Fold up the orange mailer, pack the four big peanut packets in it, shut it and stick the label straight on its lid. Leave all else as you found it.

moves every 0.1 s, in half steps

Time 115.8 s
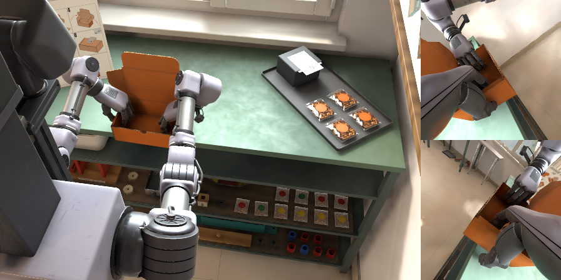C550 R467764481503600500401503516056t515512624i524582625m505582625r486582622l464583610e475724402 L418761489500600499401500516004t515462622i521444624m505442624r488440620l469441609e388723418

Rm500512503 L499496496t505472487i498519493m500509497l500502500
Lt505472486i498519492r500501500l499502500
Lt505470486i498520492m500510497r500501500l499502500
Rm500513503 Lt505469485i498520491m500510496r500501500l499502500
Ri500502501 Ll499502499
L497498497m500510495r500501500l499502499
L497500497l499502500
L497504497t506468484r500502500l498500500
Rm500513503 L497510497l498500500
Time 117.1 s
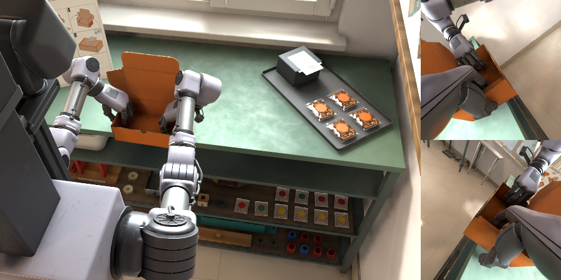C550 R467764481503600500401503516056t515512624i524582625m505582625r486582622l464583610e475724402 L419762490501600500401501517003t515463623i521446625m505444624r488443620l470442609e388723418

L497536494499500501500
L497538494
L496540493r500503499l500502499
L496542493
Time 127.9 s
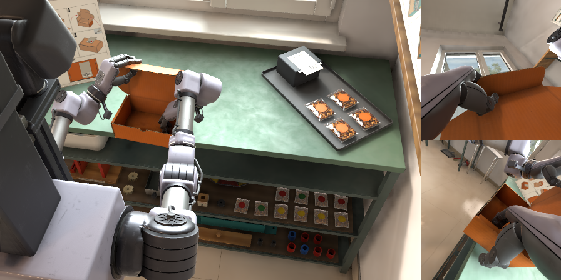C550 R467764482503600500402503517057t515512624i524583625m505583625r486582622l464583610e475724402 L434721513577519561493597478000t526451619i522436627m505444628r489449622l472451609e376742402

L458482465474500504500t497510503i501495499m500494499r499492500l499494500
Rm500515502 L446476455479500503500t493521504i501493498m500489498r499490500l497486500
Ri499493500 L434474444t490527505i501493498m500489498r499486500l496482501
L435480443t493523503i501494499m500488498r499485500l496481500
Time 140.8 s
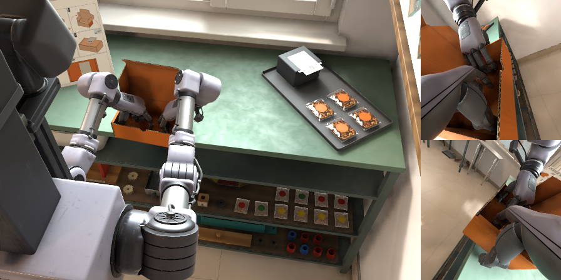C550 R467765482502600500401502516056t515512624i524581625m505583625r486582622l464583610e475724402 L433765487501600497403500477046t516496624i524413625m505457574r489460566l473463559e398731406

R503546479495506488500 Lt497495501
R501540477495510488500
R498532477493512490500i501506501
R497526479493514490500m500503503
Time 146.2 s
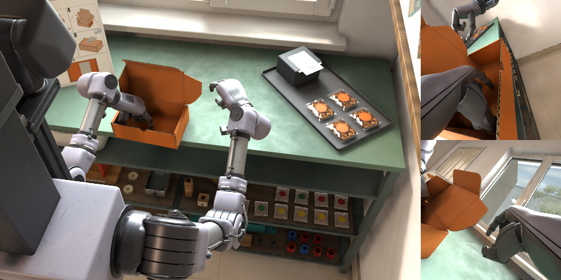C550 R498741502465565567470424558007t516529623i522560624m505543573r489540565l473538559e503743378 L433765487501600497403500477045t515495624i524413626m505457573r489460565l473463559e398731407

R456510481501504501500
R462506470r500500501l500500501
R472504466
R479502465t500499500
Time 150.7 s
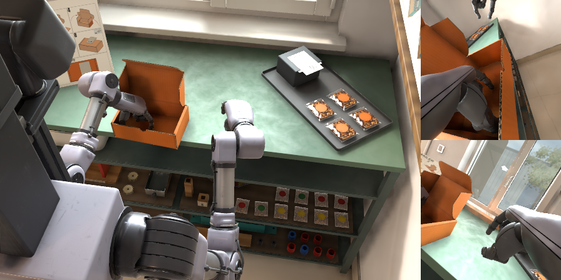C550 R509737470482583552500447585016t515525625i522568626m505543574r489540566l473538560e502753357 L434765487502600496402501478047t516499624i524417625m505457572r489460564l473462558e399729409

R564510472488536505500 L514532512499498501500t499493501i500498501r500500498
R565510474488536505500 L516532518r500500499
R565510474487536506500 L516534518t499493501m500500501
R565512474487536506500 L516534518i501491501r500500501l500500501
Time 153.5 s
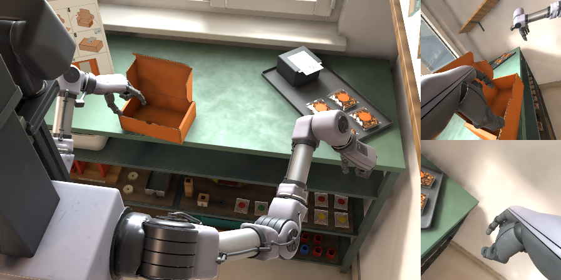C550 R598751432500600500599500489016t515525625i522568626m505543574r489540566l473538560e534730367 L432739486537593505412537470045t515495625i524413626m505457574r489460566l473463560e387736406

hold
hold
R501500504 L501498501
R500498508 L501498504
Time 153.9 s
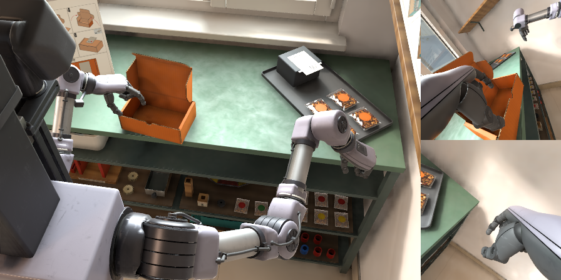C550 R598751432500600499599500489016t515525625i522568626m505543574r489540566l473538560e533730368 L432738486537593504412537470045t515495625i524413626m505457574r489460566l473463560e387736407

R500498508 L501498507
hold
R500500500
hold
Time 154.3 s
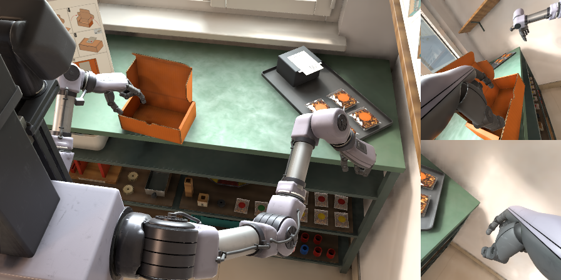C550 R598751433500600499599500489016t515525625i522568626m505543574r489540566l473538560e533730369 L432738487537593504412537470045t515495625i524413626m505457574r489460566l473463560e387735407

hold
Ri500501500
Rt500493501i501509501m500500508r500499503
Rt500481502i502522502m500506527r501497519l501498510
Rt500470500i503528500m500538547r499519546l499506534
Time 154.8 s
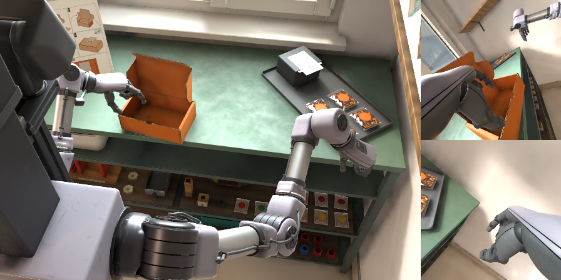C550 R598751433500600499599500489035t515513626i524583628m505544592r489537577l473536565e533730369 L432738487537593504412537470045t515495625i524413626m505457574r489460566l473463560e387735407

Rt500470497i502526497m500560541r496552552l494535548
Ri502518496m500556522r495566535l488561534
Rm500528504r496550511
Rt500496499m500511500r498522499l494529497
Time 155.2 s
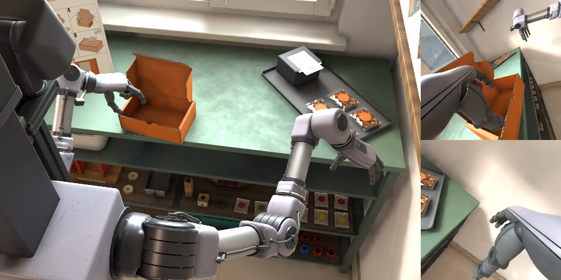C550 R598751433500600499599500489096t515489623i526605624m505603625r484602623l462593608e533730369 L432738487537593504412537470045t515495625i524413626m505457574r489460566l473463560e387735407

Ri500501500r499507498l497512495
Rm500503500l498507496
hold
Rr500501500 B500499501
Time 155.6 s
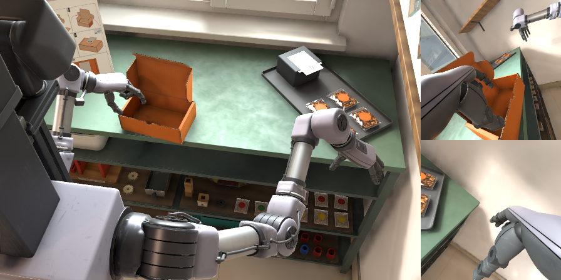C550 R598751433500600499599500489096t515487623i526606624m505606625r484606621l461599605e533730369 L432738487537593504412537470045t515495625i524413626m505457574r489460566l473463560e387735407

B499494508
B496485519
B494475532
B492465544
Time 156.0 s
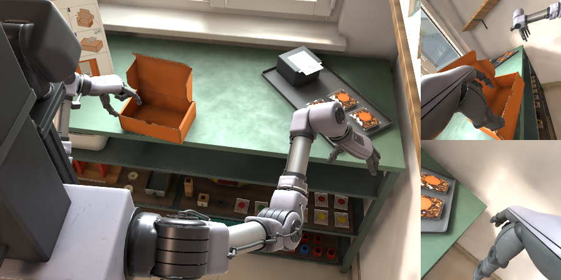C550 R597751442500600499600500496096t515487623i526606624m505606625r484606622l461599605e536730373 L428738484537593507414537464045t515495625i524413626m505457574r489460566l473463560e389735403

B491458554
B490451563
B489445570
B488442573
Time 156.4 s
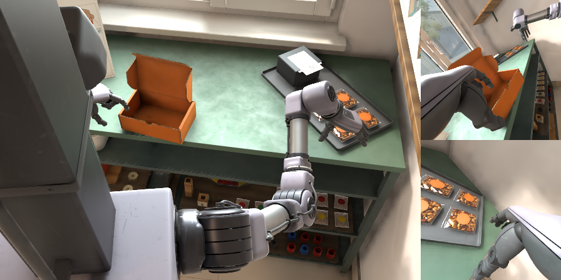C550 R594751467500600499599500516096t515487623i526606624m505606625r484606622l461599605e547730387 L419738476535593514423537448045t515495625i524413626m505457574r489460566l473463560e396735389

B488441575
B489441575
B490444571
B490448566
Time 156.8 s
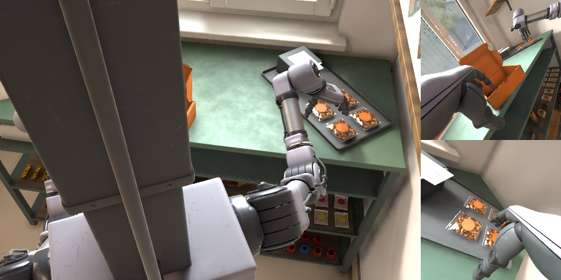C550 R584751495501600499593500538096t515487623i526606624m505606625r484606622l461599605e556730406 L412738464531593522437537432045t515495625i524413626m505457574r489460566l473463560e409735374

R499500501 B490454559
B491461551
B493469541
B495479528
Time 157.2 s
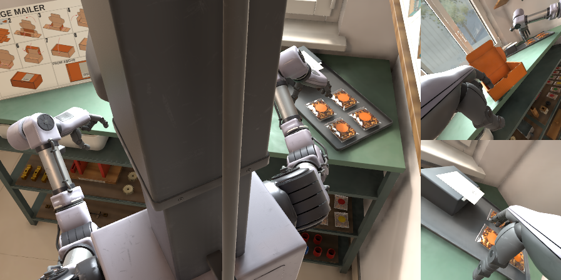C550 R574751511501600499586500551096t515487623i526606624m505606625r484606622l461599605e559730420 L409738455527593526448537423045t515495625i524413626m505457574r489460566l473463560e419735365

B498488515
hold
hold
hold
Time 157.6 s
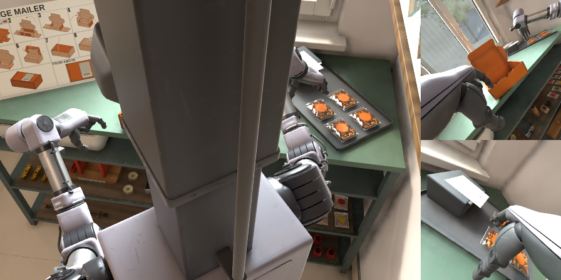C550 R572751513500600500585500552096t515487623i526606624m505606625r484606622l461599605e560730423 L408738455527593526449537422045t515495625i524413626m505457574r489460566l473463560e421735364

hold
hold
hold
hold
hold
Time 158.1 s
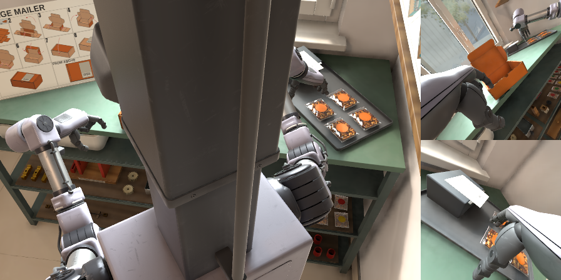C550 R573751513500600500585500552096t515487623i526606624m505606625r484606622l461599605e560730423 L408738455527593526449537422045t515495625i524413626m505457574r489460566l473463560e421735364

R534506490500502500500t500505502i500497501m500497500r500496500l500501500
R567512482500506500500t500507502i500498500m500499500r500495500
R579518480500506500500t500515504i500495502m500497501
R567526485501506501500t500501500i500498500m500498500
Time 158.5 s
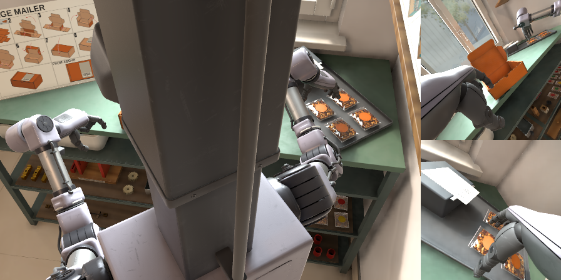C550 R584753510500600499587500549094t515494625i526603625m505605626r484602622l461599605e571729419 L408738455527593526449537422045t515495625i524413626m505457574r489460566l473463560e421735364

R537536491t500503501i500496501
R510544496t500507501i500493502m500497500
R500542500t500497499i500501500m500499500
R500534500
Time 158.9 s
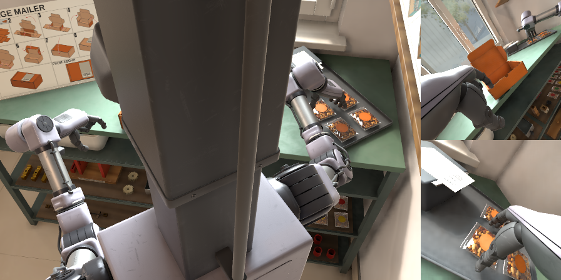C550 R589762509500600500588500548085t515500626i525597627m505601626r484602622l461599605e574730416 L408738455527593526449537422045t515495625i524413626m505457574r489460566l473463560e421735364

R500518500
Rt500496499
hold
hold
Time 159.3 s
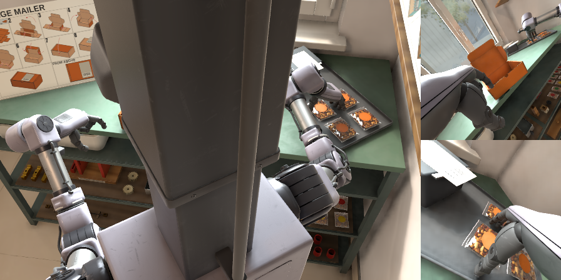C550 R589764509500600500588500548094t515493624i526601626m505602626r484602622l461599605e573731415 L408738455527593526449537422045t515495625i524413626m505457574r489460566l473463560e421735364

hold
hold
R500498500
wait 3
Rt500505501i500497500m500497500r500496500
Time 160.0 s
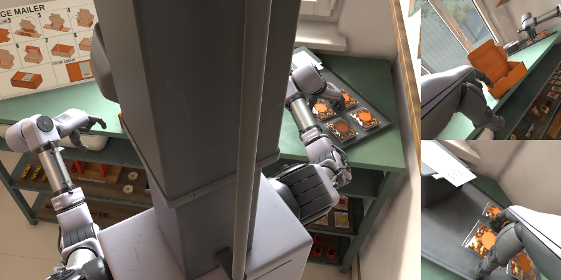C550 R589764509500600500588500548095t515492624i525601626m505602626r484602622l461599605e574731415 L408738455527593526449537422045t515495625i524413626m505457574r489460566l473463560e421735364

Rt500508501i499493500m500494500r501493500l501497502
Rt500511500i499491500m500491500r501490500l501494503
Rt500510500i499490500m500490500r501489500l502492503
Rt500509500i499490500m500489500r501489500l502492503
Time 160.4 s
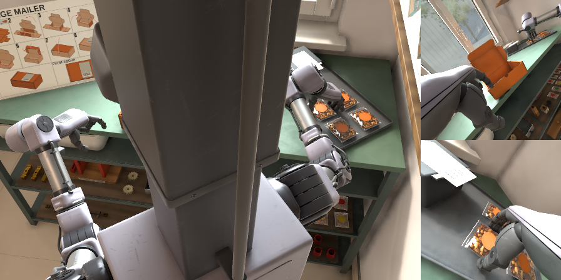C550 R589764509500600500588500548071t515504625i524590626m505591626r485589622l462592608e574731415 L408738455527593526449537422045t515495625i524413626m505457574r489460566l473463560e421735364

Rt500509500i499489500m500489500r501489500l502491502
Rt500510500i499490500m500489500r501489500l502491501
Rt500509500i499490500m500489500r501489500l502490500
Rt500509500i499489500m500488500r501489500l502490500
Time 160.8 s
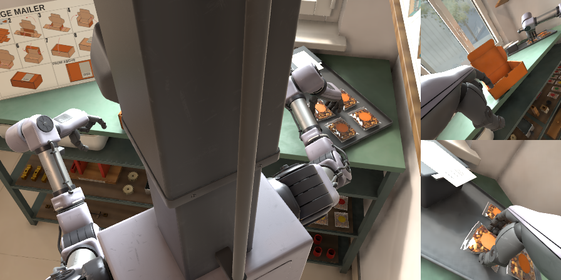C550 R589764509500600500588500548050t515513625i523578626m505578626r487576622l465580609e574731415 L408738455527593526449537422045t515495625i524413626m505457574r489460566l473463560e421735364

Rt500509500i499488500m500488500r501489500l502490500
Rt500509499i499488499m500488499r501489500l502490500
Rt500511499i499491499m500488499r501493500l502490500
Rt500512499i499493499m500494499r500495500l502490500
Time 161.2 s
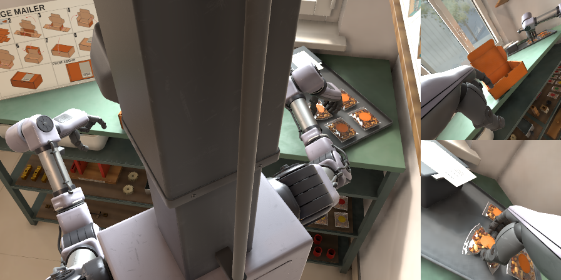C550 R589764509500600500588500548029t515521625i522566625m505565626r488565622l468568609e574731415 L408738455527593526449537422045t515495625i524413626m505457574r489460566l473463560e421735364

Rt500512500i499495500m500495500r500496500l501495500
Rt500503500i500499500m500499500r500496500l501495500
Rt501514496i499491498m500493498r501493500l501494500
Rt503529489i499483494m500489496r501492500l502492500
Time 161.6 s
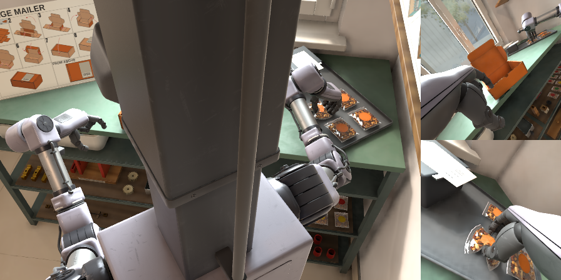C550 R589764509500600500588500548017t515529624i522561625m505561625r488560622l469560609e574731415 L408738455527593526449537422045t515495625i524413626m505457574r489460566l473463560e421735364

Rt504537484i498478492m500487495
Ri499484493
Rt503519491i499487495m500492497r500497499l500498500
Rt503514495i499488496m500492498l500498500
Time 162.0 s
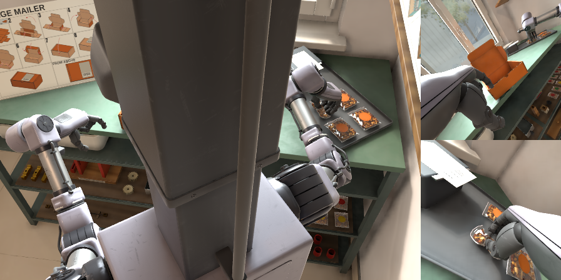C550 R589764509500600500588500548001t515542620i521557624m505557625r489555622l470555609e574731415 L408738455527593526449537422045t515495625i524413626m505457574r489460566l473463560e421735364

Rt502509497i499490497m500493498r500497499
Rt501505499i499491498m500493499r500496500l501497500
Rt501503500i499493499m500494499r500496500
Rt501501500i500495499m500495499r500496500l501497500
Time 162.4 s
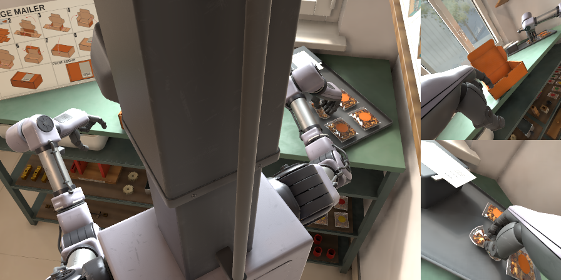C550 R589764509500600500588500548003t515537623i521555625m505555626r489552622l471552609e574731415 L408738455527593526449537422045t515495625i524413626m505457574r489460566l473463560e421735364

Rt501501500
Rt500501500i500497499m500497499r500497499l500498500
Rt500501501i500498500
Rt500500501i500499500
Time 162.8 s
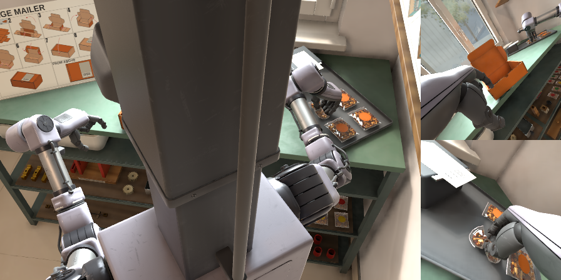C550 R589764509500600500588500548004t515535624i521555625m505553625r489549622l471550609e574731415 L408738455527593526449537422045t515495625i524413626m505457574r489460566l473463560e421735364

Rm500499500r500499500
Rm500498500r500498500l500499500
hold
Rl500499500
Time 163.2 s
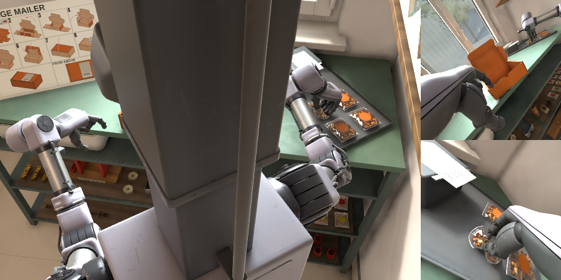C550 R589764509500600500588500548005t515534625i521555625m505552625r489548622l471549609e574731415 L408738455527593526449537422045t515495625i524413626m505457574r489460566l473463560e421735364

Ri500498500l500499500
hold
hold
hold
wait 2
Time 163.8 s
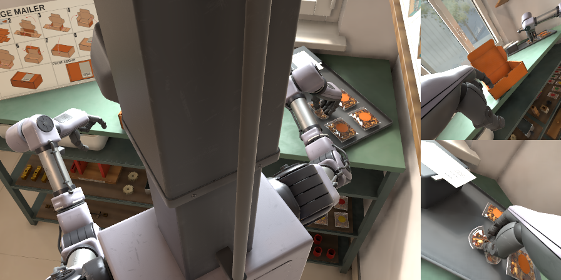C550 R589764509500600500588500548005t515534625i521554626m505552626r489548622l472548609e574731415 L408738455527593526449537422045t515495625i524413626m505457574r489460566l473463560e421735364

hold
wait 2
R499490499
R499468499
R496440498500498500500
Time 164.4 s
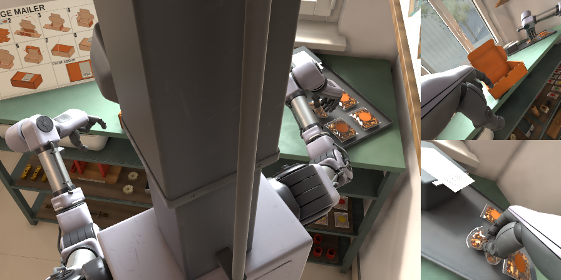C550 R588759508500600500588500548004t515534625i521554626m505551625r489548622l472548609e574730416 L408738455527593526449537422045t515495625i524413626m505457574r489460566l473463560e421735364

R489414497501494499500
R468418491500484497500m500499500
R440446481500472497500
R421474475501466499500
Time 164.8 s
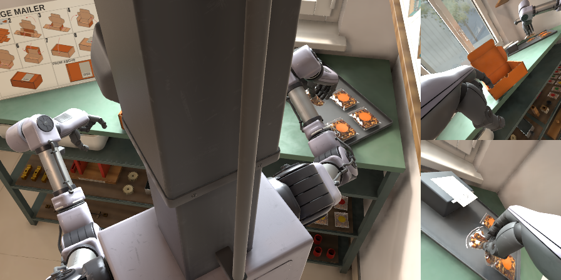C550 R579744506502600502579498561003t515534625i521553625m505551625r489548622l472548609e577728416 L408738455527593526449537422045t515495625i524413626m505457574r489460566l473463560e421735364

R415488471501462499500i500499500
R416492473502462496500
R418494474502462496500t500502500
R416494473501462499500m500499500
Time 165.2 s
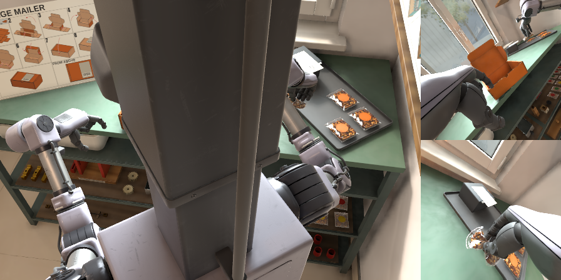C550 R561742500504600504559494581002t515535625i521553626m505551625r489548622l472548609e573734412 L408738455527593526449537422045t515495625i524413626m505457574r489460566l473463560e421735364

R416494473501462499500
R418492474503462497500i500498500
R416492473503462497500t500502499m500498499
R419494473501462499500t500503499
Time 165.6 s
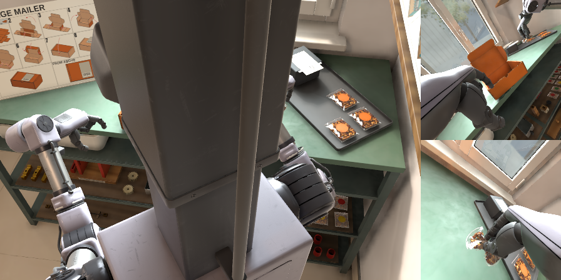C550 R543741495505600507533492594001t515535625i521552626m505550625r489548622l472548609e564741409 L408738455527593526449537422045t515495625i524413626m505457574r489460566l473463560e421735364

R418496472503462500500
R422496470503462500500
R422496468503462503500m500499500
R424498466501464504500
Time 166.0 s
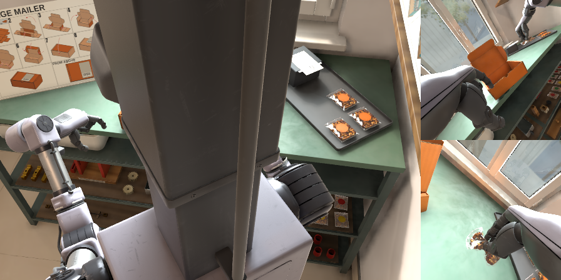C550 R525740488502599511505489599001t515535625i521552626m505550625r489548622l472548609e553747404 L408738455527593526449537422045t515495625i524413626m505457574r489460566l473463560e421735364

R427500464501464504500
R427500464501462507500
R430500464502464509500
R431500462502464509500
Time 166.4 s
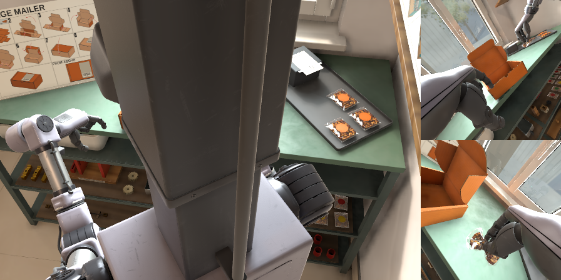C550 R509740480494599512478487597001t516535625i521552626m505550626r489547622l472548609e543751399 L408738455527593526449537422045t515495625i524413626m505457574r489460566l473463560e421735364

R428502459501462507500
R430502464501462507500
R429500469501464507500
R432500475501464507500
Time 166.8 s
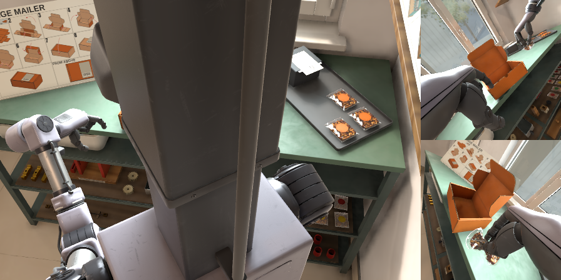C550 R493740473486598511452484586001t516535625i521552626m505550626r489547622l472548609e532753394 L408738455527593526449537422045t515495625i524413626m505457574r489460566l473463560e421735364

R432500481501462507500
R435502491501462504500
R438502502500464503500
R434500511501462501500
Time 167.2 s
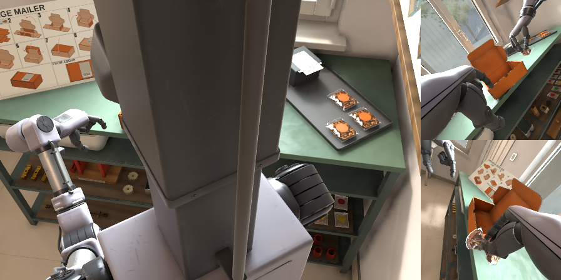C550 R478741472481598506430482569001t516535625i521552626m505550626r489547622l472548609e524752395 L408738455527593526449537422045t515495625i524413626m505457574r489460566l473463560e421735364

R434500519503462500500
R429502529506466497500
R421502541510472493500
R420500548516478491500
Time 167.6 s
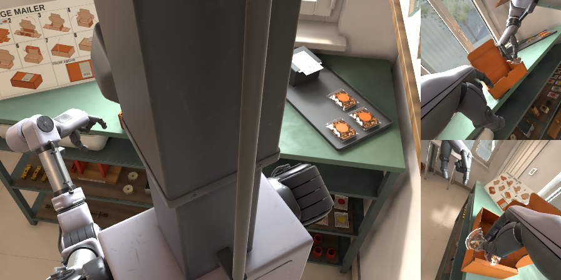C550 R462741479483598508415482549001t516535625i521552626m505550626r489547622l472548609e513745402 L408738455527593526449537422045t515495625i524413626m505457574r489460566l473463560e421735364

R422500551520484490500
R426504553522490488500
R429506553523492490500
R442518549519494491500
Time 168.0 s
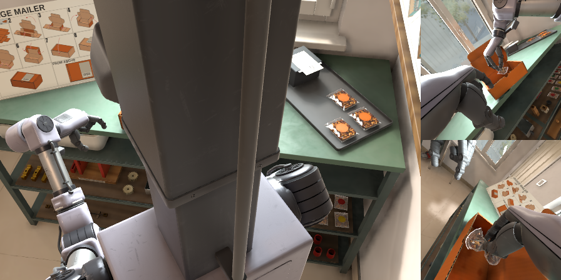C550 R446742491490597521409482538001t516535625i521552626m505550626r489547622l472548609e500735407 L408738455527593526449537422045t515495625i524413626m505457574r489460566l473463560e421735364

R467540544513496494500
R488554532509498498500
R502556520
R507554510
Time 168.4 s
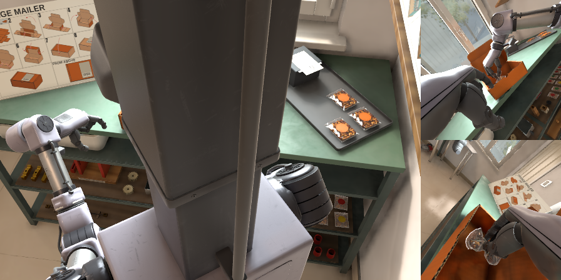C550 R443753498492596525408483536001t516535625i521552626m505550626r489547622l472548609e499733408 L408738455527593526449537422045t515495625i524413626m505457574r489460566l473463560e421735364

R504544504
R501540501
R500538500
R501530499
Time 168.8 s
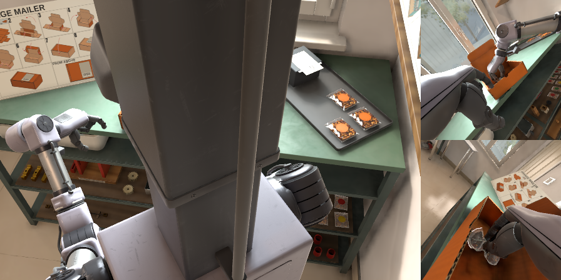C550 R443762498492596526408482536001t515535624i521552626m505550626r489547622l472548609e500735407 L408738455527593526449537422045t515495625i524413626m505457574r489460566l473463560e421735364

hold
R500502500
hold
R500502500
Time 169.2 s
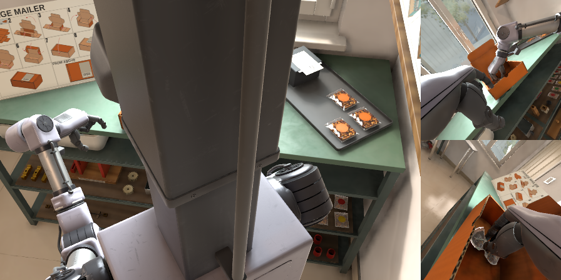C550 R444762498492596526408482536001t515535624i521552626m505550626r489547622l472548609e501736407 L408738455527593526449537422045t515495625i524413626m505457574r489460566l473463560e421735364

hold
hold
Rt500500501i500501500m500501500r500502501l500502501
Rt499486503i502517503m500518504r499515504l496517503
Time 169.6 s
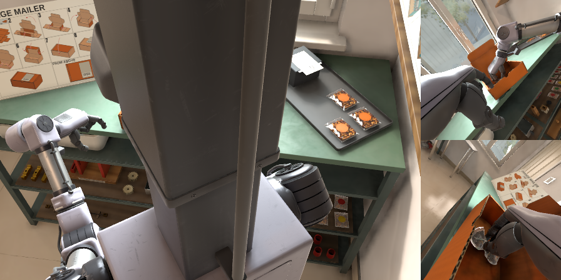C550 R444762498492596526408482536002t515535625i521553626m505551626r489548622l471550610e501736407 L408738455527593526449537422045t515495625i524413626m505457574r489460566l473463560e421735364

Rt500466502i503533503m500538503r496542503l492536500
Rt500459499i504544500m500547499r496545500l491540497
Rr496538496l494529495
Rt501480496i502519496
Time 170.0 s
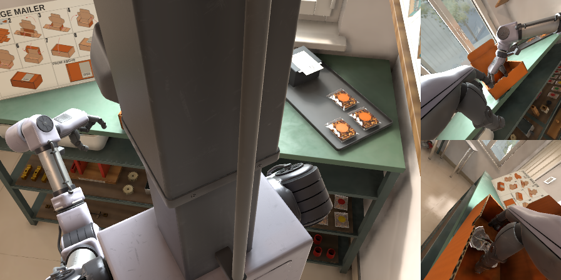C550 R444763498492596526408483536087t515495625i525597627m505598626r485597623l463592608e501736407 L408738455527593526449537422045t515495625i524413626m505457574r489460566l473463560e421735364

Rt500493498m500506498l498509496
Rt500498499
Rr500501500
Rt500501500m500501500
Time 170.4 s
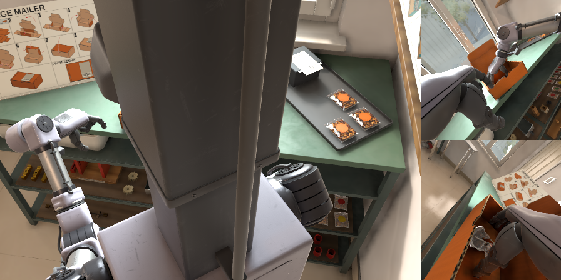C550 R444763498492596526408482536095t515491624i526601625m505601625r484601622l461597606e501736407 L408738455527593526449537422045t515495625i524413626m505457574r489460566l473463560e421735364

hold
hold
hold
hold
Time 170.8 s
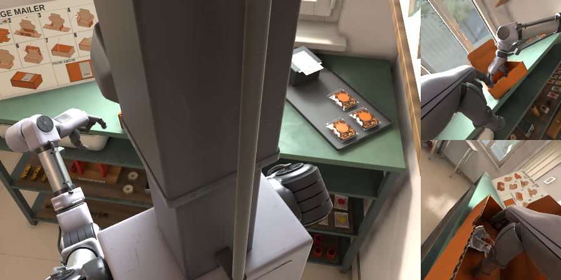C550 R444763498492596526408482536095t515492624i526601625m505602625r484602622l461597606e501736407 L408738455527593526449537422045t515495625i524413626m505457574r489460566l473463560e421735364

hold
hold
R500490500
R500466500
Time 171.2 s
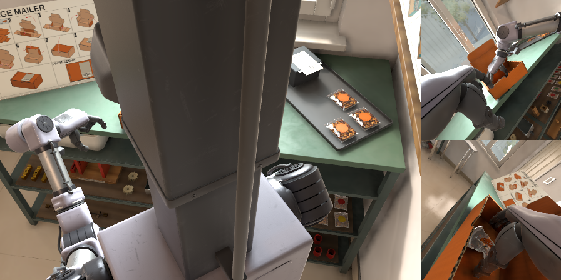C550 R444761498492596526408482536095t515492624i526601625m505602625r484602622l461597606e501736407 L408738455527593526449537422045t515495625i524413626m505457574r489460566l473463560e421735364

R499442499
R497432494
R502430482497502500500
R520434463491504502500
